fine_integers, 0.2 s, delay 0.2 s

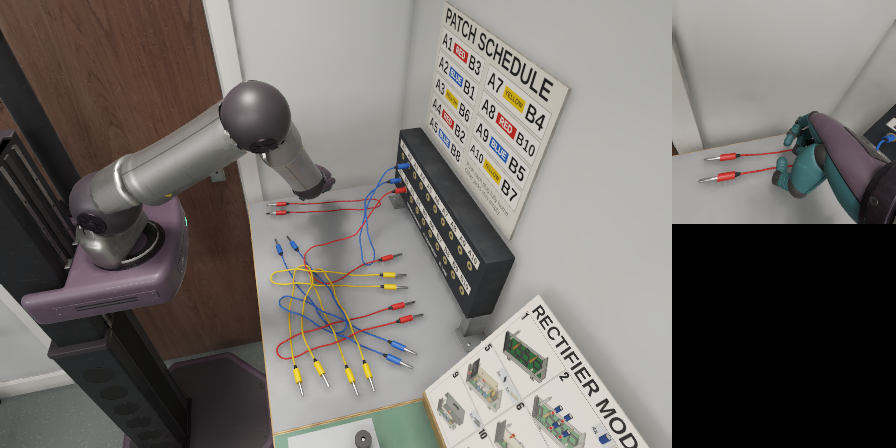R 458 270 99, -20 37 -91, 63 76 17, 9, tips 17 30 107, 18 64 108, 7 44 74, -10 40 66, -22 39 60. Base. Camera 346 -642 836, 15 71 -69, 98 -22 -1
45811,27039,9944,-9052,-26408,-4241,901,1718,2994,10663,1806,6422,10763,661,4369,7409,-962,4033,6617,-2154,3917,5984,0,0,0

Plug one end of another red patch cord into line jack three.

41542,28713,6408,-3570,-27299,-2293,917,1731,2951,10586,1814,6376,10843,661,4372,7422,-963,4036,6630,-2139,3917,5989,25,1,0
